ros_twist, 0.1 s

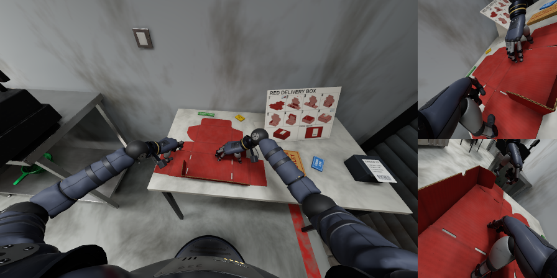R 538 -77 13, 2 1 -100, 11 99 2, 96, tips 16 -13 123, 21 102 125, 2 112 123, -13 105 122, -28 103 103. L 515 192 73, 16 -10 -98, -81 55 -19, 30, tips 16 -15 110, 16 -77 108, 6 -44 74, -10 -40 66, -21 -39 60. Base. Camera 123 6 646, 66 4 -75, 6 -100 0

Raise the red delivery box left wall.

right_twist: {linear: {x: 0.000, y: 0.000, z: 0.000}, angular: {x: 0.00, y: 0.00, z: 0.00}}
right_gripper: {position: 0.090}
right_thumb: {thumb_x: 0.000, thumb_y: 0.024, thumb_z: 0.005}
right_index: {index_x: -0.005, index_y: -0.016, index_z: 0.005}
right_middle: {middle_x: 0.000, middle_y: -0.011, middle_z: 0.000}
right_ring: {ring_x: 0.000, ring_y: 0.000, ring_z: 0.000}
right_little: {little_x: 0.000, little_y: 0.000, little_z: 0.000}
left_twist: {linear: {x: 0.006, y: 0.134, z: -0.021}, angular: {x: 0.09, y: -0.04, z: -0.84}}
left_gripper: {position: 0.026}
left_thumb: {thumb_x: 0.000, thumb_y: 0.000, thumb_z: 0.000}
left_index: {index_x: 0.000, index_y: 0.010, index_z: -0.007}
left_middle: {middle_x: 0.000, middle_y: 0.000, middle_z: 0.000}
left_ring: {ring_x: 0.000, ring_y: 0.000, ring_z: 0.000}
left_little: {little_x: 0.000, little_y: 0.000, little_z: 0.000}
cmd_vel: {linear: {x: 0.000, y: 0.000}, angular: {z: 0.00}}
